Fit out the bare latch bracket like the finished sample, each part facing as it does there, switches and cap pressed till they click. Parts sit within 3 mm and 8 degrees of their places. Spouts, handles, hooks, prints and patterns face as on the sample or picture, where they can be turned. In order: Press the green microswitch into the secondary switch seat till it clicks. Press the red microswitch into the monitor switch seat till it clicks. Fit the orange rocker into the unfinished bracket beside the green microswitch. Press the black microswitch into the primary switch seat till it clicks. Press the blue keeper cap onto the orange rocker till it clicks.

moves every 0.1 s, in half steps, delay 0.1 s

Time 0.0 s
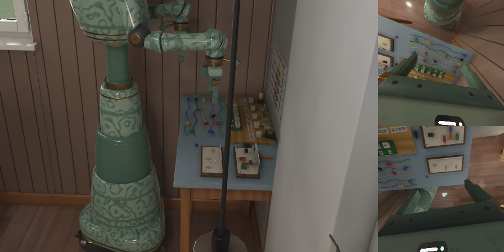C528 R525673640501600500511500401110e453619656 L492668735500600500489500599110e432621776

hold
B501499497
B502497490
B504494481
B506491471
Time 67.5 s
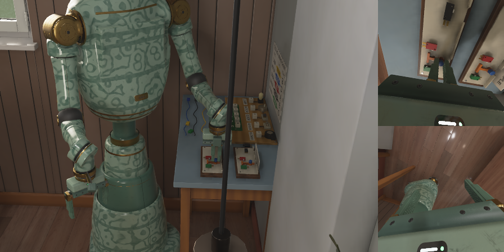C528 R421731538500600499422500437110e395683606 L530736626500600500600500497012e510681695

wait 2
L500510500
L500518500
L500524500
L500530500
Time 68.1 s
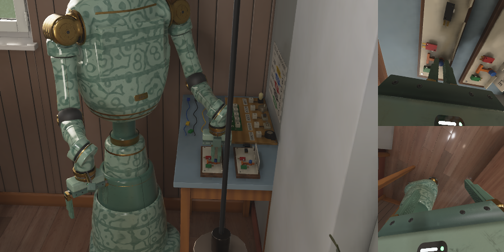C528 R421731539500600499422500437110e395683606 L530737626500600500600500497012e510681695

L500532500
hold
hold
L500520500
L500508500
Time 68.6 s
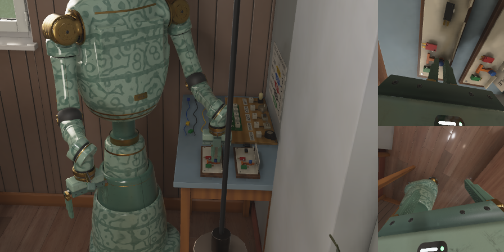C528 R421731539500600499422500437110e395683606 L530737626500600500600500497012e510681695

L500500500
L500496500
hold
hold
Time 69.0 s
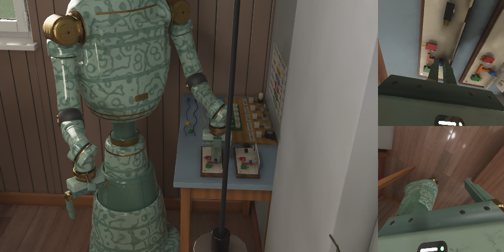C528 R421731538500600499422500437110e395683606 L530737626500600500600500497012e510681695

L500496498500500500510
L500496498500500500508
hold
hold
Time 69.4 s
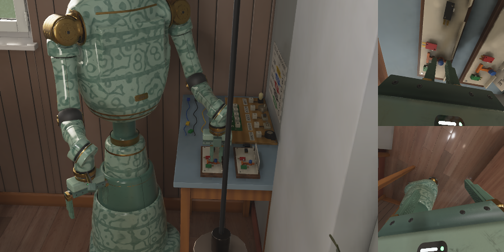C528 R421731538500600499422500437110e395683606 L530736625500600500600500497020e510681695

L498498502
L498486502
L500470502500500500524
L500444500
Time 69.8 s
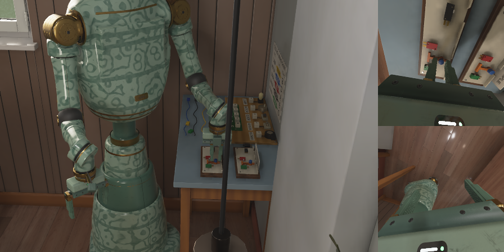C528 R421731538500600499422500437110e395683606 L530732626500600500600500497044e509681695

L500424500500500500522
L500420500
L500434500e482502476
L502460500
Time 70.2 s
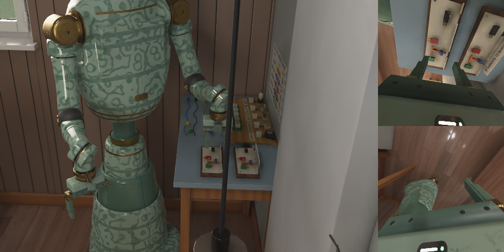C528 R421731538500600499422500437110e395683606 L530718625500600499600500497060e507681692

hold
hold
hold
hold
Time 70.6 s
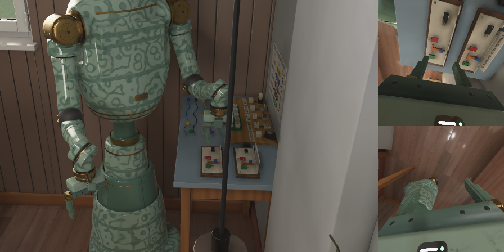C528 R421731538500600499422500437110e395683606 L530716625500600500600500497060e506681691

hold
hold
hold
hold
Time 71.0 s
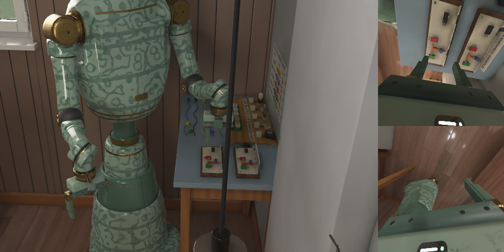C528 R421731538500600499422500437110e395683606 L530716625500600500600500497060e506681691

hold
hold
hold
hold
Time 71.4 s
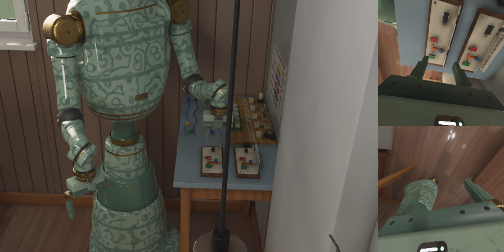C528 R421731538500600499422500437110e395683606 L530716625500600500600500497060e506681691

done
